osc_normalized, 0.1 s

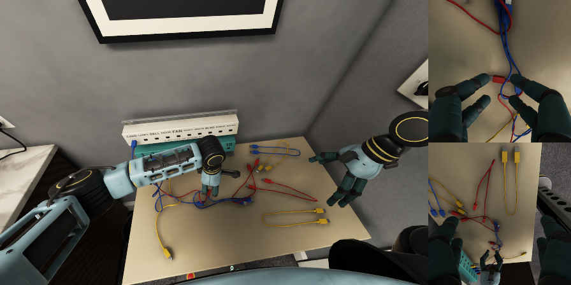R 282 -372 1021, 5 26 -97, -98 19 0, 112, tips 18 -66 131, 19 66 131, -19 66 131, -19 -66 131. L 386 -53 871, -1 -1 -100, -94 35 1, 28, tips 18 22 131, 19 -22 131, -19 -22 131, -19 22 131. Base. Camera 128 -15 1448, 63 -11 -77, -17 -99 0

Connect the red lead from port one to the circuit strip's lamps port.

[0.000, 0.000, 0.000, 0.000, 0.000, 0.000, -1.00, 0.000, 0.000, 0.000, 0.000, 0.000, 0.000, 0.000, 0.000, 0.000, 0.000, 0.000, 0.000, 0.021, -0.002, -0.002, 0.002, 0.004, 0.207, 0.50, 0.000, 0.000, 0.000, 0.000, 0.000, 0.000, 0.000, 0.000, 0.000, 0.000, 0.000, 0.000, 0.000, 0.000, 0.000]
